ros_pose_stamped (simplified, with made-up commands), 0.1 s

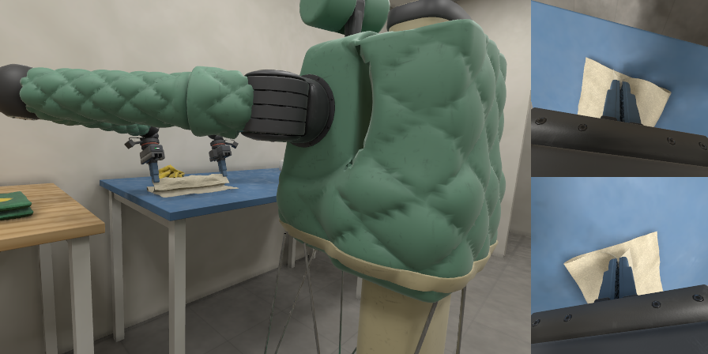R 739 -121 855, -34 0 -94, -94 0 34, 2. L 732 197 855, -34 0 -94, 94 0 -34, 2. Base. Camera -346 670 1040, 71 -69 -14, -69 -72 4
right_pose: {position: {x: 0.7391, y: -0.1208, z: 0.8546}, orientation: {x: 0.697, y: -0.696, z: -0.122, w: 0.125}}
right_gripper: {position: 0.0023}
left_pose: {position: {x: 0.7317, y: 0.1974, z: 0.8548}, orientation: {x: -0.695, y: -0.698, z: 0.122, w: 0.124}}
left_gripper: {position: 0.0022}
base: {forward: 0.0000, left: 0.0000, turn_left: 0.000}

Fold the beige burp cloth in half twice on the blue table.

right_pose: {position: {x: 0.7310, y: -0.1215, z: 0.8461}, orientation: {x: 0.697, y: -0.695, z: -0.122, w: 0.125}}
right_gripper: {position: 0.0045}
left_pose: {position: {x: 0.7242, y: 0.1980, z: 0.8462}, orientation: {x: -0.695, y: -0.698, z: 0.122, w: 0.124}}
left_gripper: {position: 0.0037}
